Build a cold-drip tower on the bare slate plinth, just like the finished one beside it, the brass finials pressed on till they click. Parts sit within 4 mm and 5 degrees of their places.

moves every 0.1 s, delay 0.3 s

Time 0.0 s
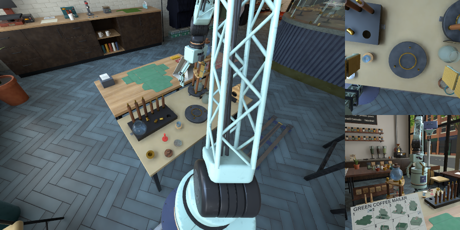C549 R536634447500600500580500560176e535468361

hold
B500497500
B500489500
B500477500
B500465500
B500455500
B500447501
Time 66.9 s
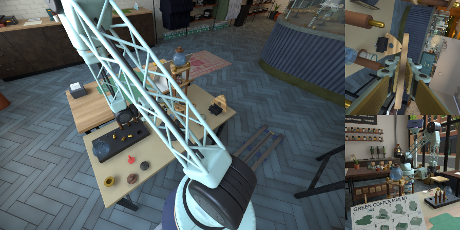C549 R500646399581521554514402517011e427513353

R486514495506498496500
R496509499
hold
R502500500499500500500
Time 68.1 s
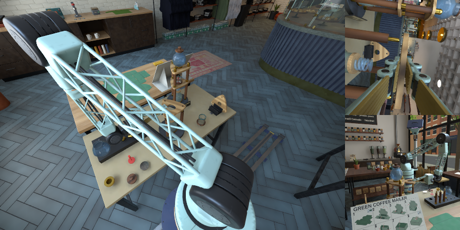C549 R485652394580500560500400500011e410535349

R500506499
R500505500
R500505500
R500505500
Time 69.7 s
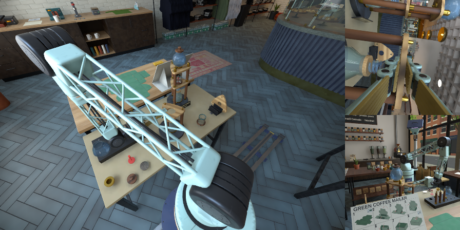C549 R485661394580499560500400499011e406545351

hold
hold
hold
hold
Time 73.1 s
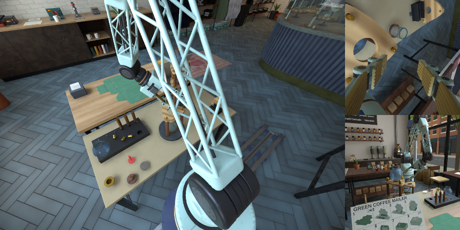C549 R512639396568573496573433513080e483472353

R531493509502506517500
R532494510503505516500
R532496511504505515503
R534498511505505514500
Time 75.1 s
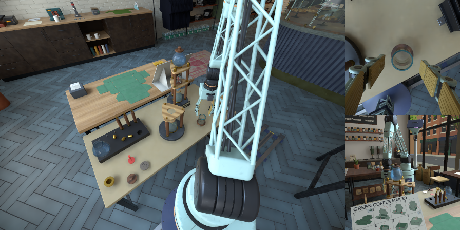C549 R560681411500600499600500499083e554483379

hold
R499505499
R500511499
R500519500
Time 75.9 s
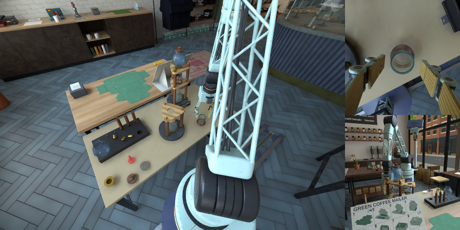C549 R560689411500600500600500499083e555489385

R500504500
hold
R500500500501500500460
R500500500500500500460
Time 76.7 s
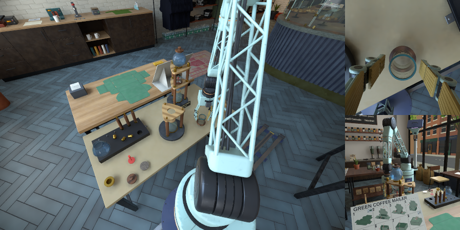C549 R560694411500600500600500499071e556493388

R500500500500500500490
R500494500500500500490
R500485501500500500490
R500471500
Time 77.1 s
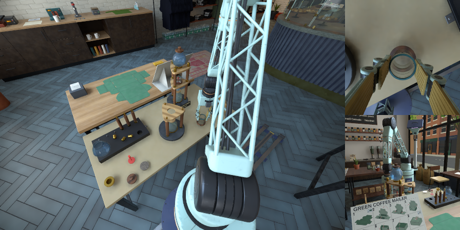C549 R560694411500600500600500499055e556493388

R500460500
R500452500
R500448500
R500446500
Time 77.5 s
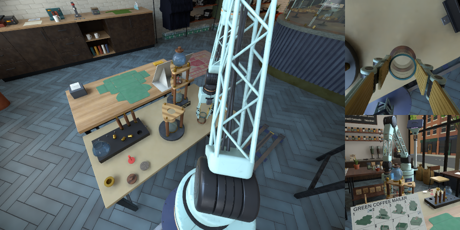C549 R560683411500600501600500499055e554484380

R499445500
R496445499
R492446499
R485448497
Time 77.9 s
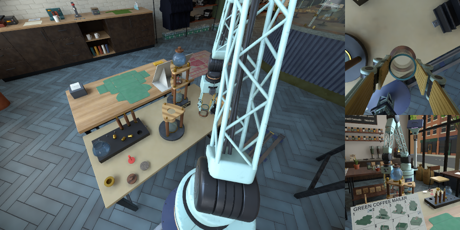C549 R560660411500600501600500499055e551469361

R479451495
R470458493
R461465492
R454475490
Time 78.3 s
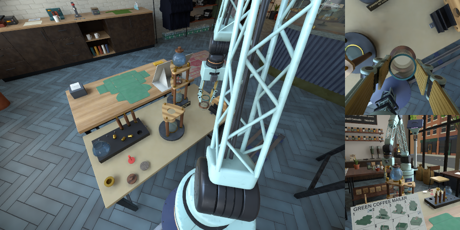C549 R554638409501600501600499498055e544456342

R450484488
R447493488
R446499488
R446503487
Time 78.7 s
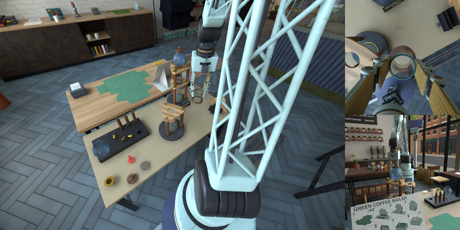C549 R536627405502600501600498498055e534450330

R446506487
R449509488
R455512489
R467515492
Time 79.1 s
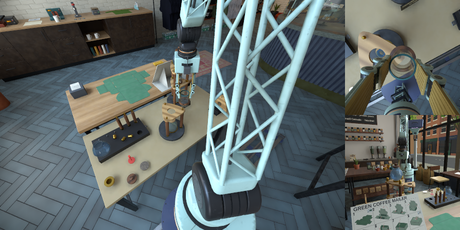C549 R514627400503600501600497498055e524450327

R480516496
R492512498
R498505500
hold
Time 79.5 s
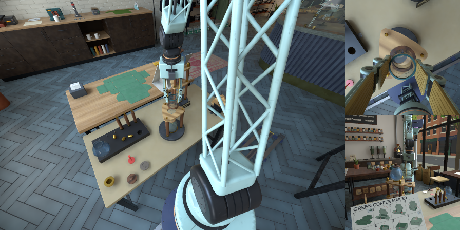C549 R499633396502600500600498499055e517452331

hold
hold
hold
R499501500
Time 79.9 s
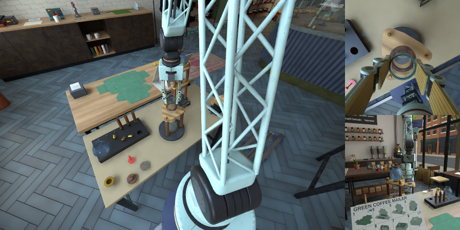C549 R499634396500600500600500498055e517452332

R499503499
R499505499
R500505500
R500505500
R500505500
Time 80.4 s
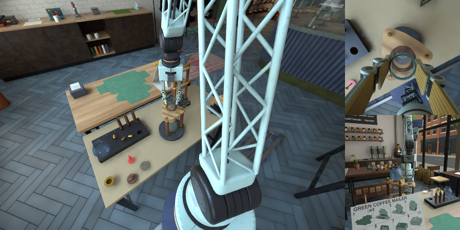C549 R499636396500600500600500499055e516453333

R500505500
R500505500
R500505500
R500505500
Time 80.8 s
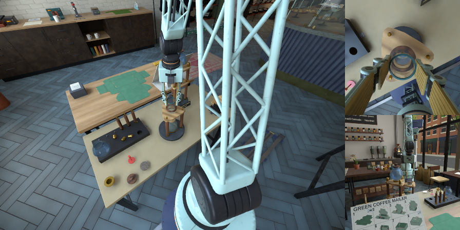C549 R499638396500600500600500499055e516454335

R500504500
R500504500
R500505500
R500505500
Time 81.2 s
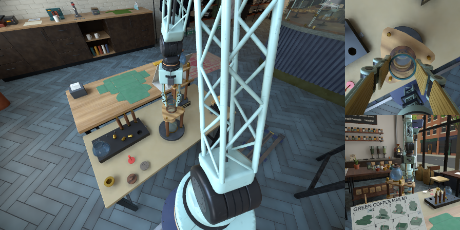C549 R499640396500600500600500499055e515455337

R500505500
R500505500
R500505500
R500503500
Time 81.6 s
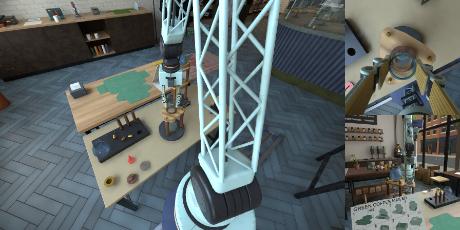C549 R499642396500600500600500499055e515456339

R500500500
hold
hold
hold
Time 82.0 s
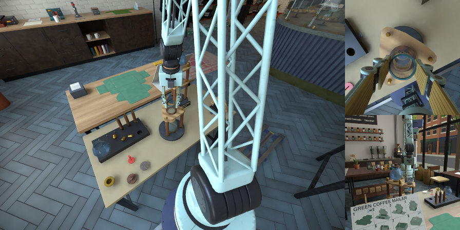C549 R499643396500600500600500499055e514456339

hold
hold
hold
R500500500500500500520
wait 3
R500495500
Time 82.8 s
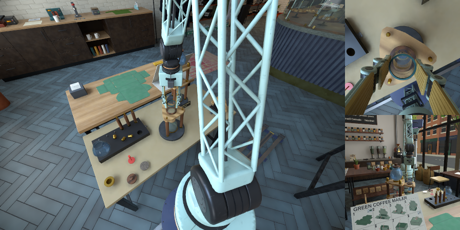C549 R499643396500600500600500499063e514456340

R500487500
R500477499
R499471498
R494472494500499500497
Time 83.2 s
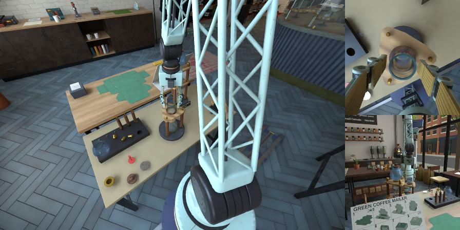C549 R499642396500600500600500499075e515455337

R486480487
R476494478499498500490
R468506470499497500500
R464516466499497500492
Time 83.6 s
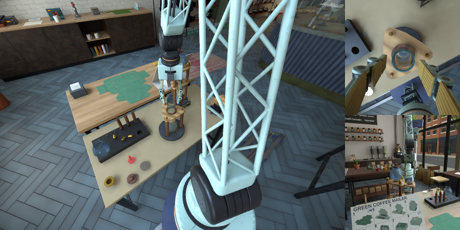C549 R497631395500600501600500499075e516450326

R462522465499497501500
R463525465499496501492
R464527466499496502500
R464528466499496502492
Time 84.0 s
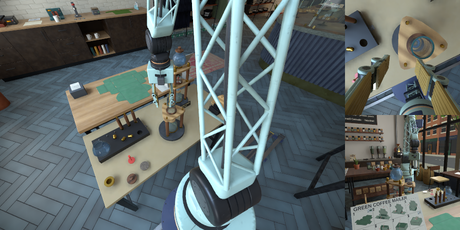C549 R484634382502600501600498503057e508450323

R465528466498495502500
R465528466498495502494
R465528466498496502500
R464529466499496502500
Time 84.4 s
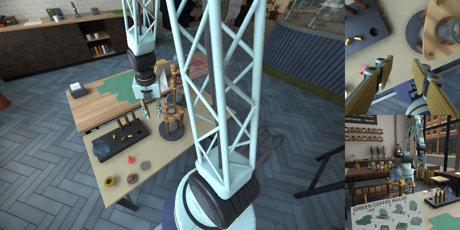C549 R468645368502600502600498509042e493454325

R464529466499495503500
R466530467498495503500
R466531468498496502500
R467534468498496502500
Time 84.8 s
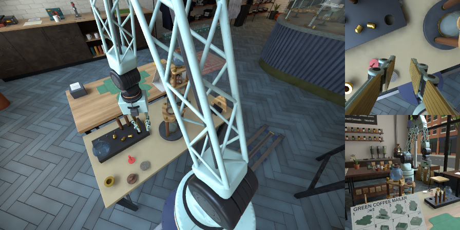C549 R453657354502600502599497515036e475461326

R468536469499496502500
R473539474499498502500
R477539479499499502500
R485537485
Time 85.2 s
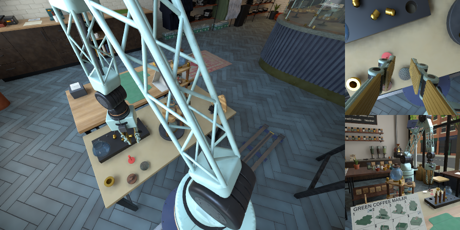C549 R441668343502600501598498521036e460469326

R493530490500499501500
R499519496
hold
R501502500
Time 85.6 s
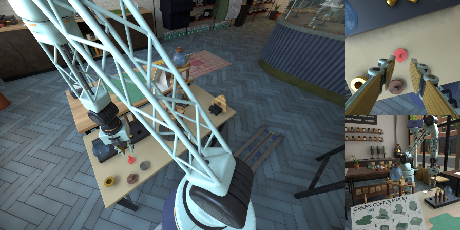C549 R431685333501600499597499524036e438484328

hold
hold
hold
R500505501
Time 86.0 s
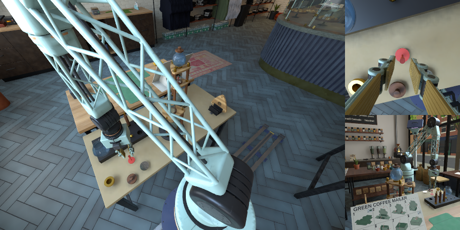C549 R430689333500600500597500524036e436486329

R500511501
R500514500500500500500
R500512500
R500507500
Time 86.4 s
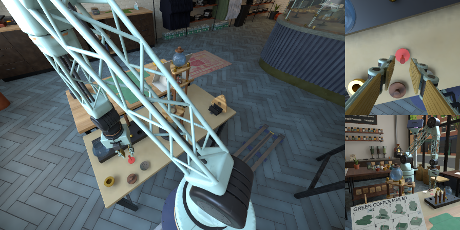C549 R430690333500600500597500524036e435488330

hold
hold
R500500500500500500464
hold
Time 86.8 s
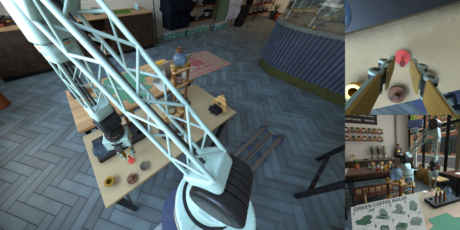C549 R431694333500600500597500525036e432491331

hold
hold
hold
hold
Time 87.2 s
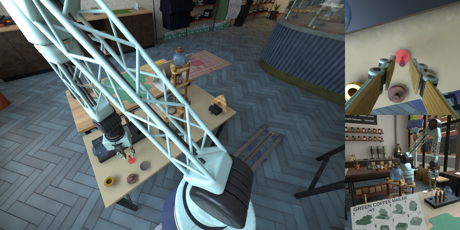C549 R430694333500600500597500525023e432491332

R500499500
R500491501
R501481501
R505467504
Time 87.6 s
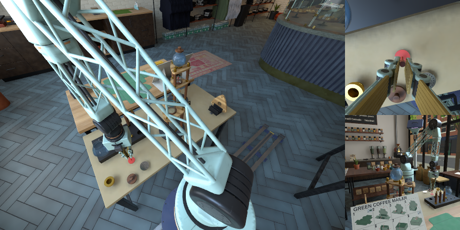C549 R430694333500600500597500525012e432491331

R509458508
R516452514
R520452519
R524455524
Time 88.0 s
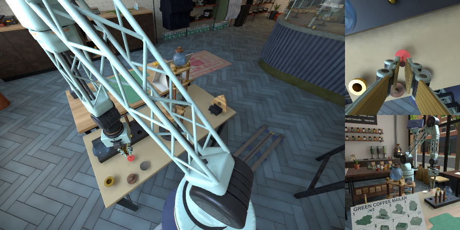C549 R432681334500600500597500525012e444480327

R527458527
R530461529
R531462530
R532464531
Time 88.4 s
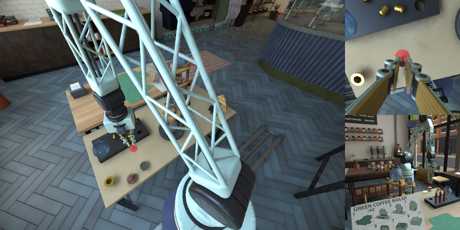C549 R442662343499600500597501525012e467464324

R533466532
R534467532
R535467532
R535467532
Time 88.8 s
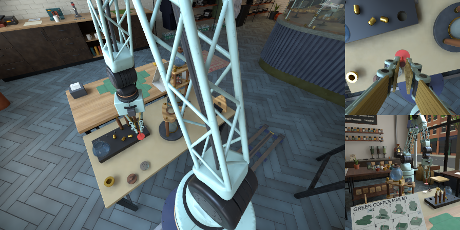C549 R455647356498600499597502525012e488454321

R534467532
R534466533
R534467532
R535468533
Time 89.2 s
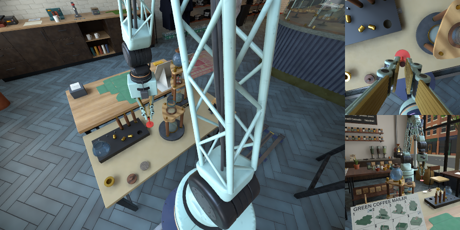C549 R470632369498600499597502525012e505448316

R535469534
R536472534
R535477533
R531488529
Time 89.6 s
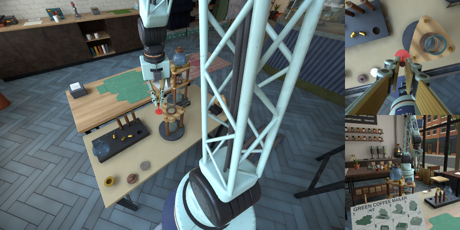C549 R484618383498600499597502525012e516445311

R525500524
R516511516
R508515508
R502511503
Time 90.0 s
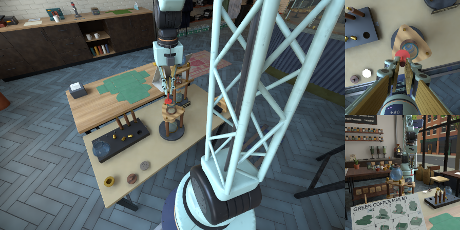C549 R497613394498600499597502525012e521445314

hold
hold
hold
R500501501
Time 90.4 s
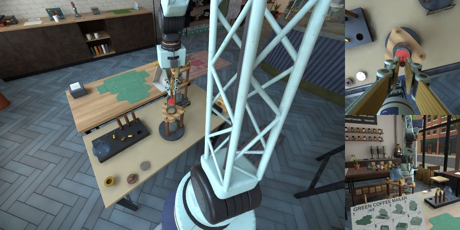C549 R499617396500600500597500525012e521447318

R500503501
R500506501
R500508500
R500510500
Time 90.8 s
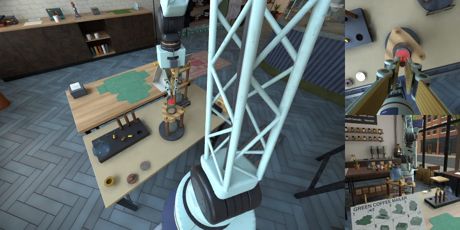C549 R499617396500600500597500525012e520447318

R500512500
R500518500
R500522499
R500525500
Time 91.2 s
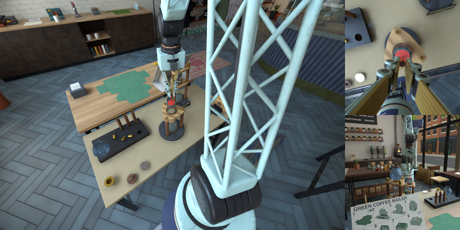C549 R499621397500600500597500525012e520448322

R500524500
R500518500
R500512499
R500508499
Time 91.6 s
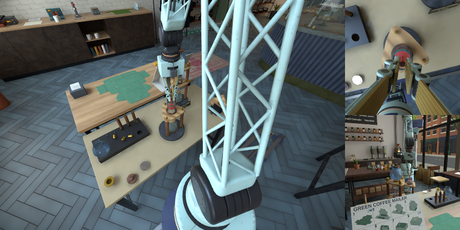C549 R499631397500600500597500525012e517451330

R500507500
R500504500
hold
hold
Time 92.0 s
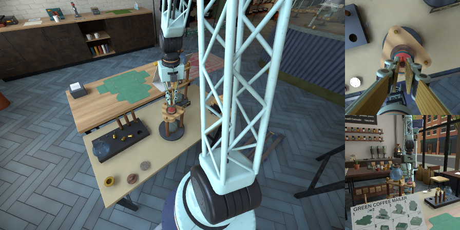C549 R499636396500600500597500525012e516453333

R500500500500500500510
R500500500500500500506
hold
hold
hold
